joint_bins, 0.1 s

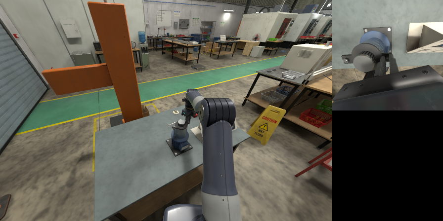R joints -4 50 54 0 76 139, 639 44 1015, 0 0 -100, 71 -71 0, 12. Torso joints 541. Base. Camera 29 160 1580, 79 6 -61, 8 -100 0

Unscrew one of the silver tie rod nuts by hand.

128 128 128 128 128 84 1 128 128 128 128
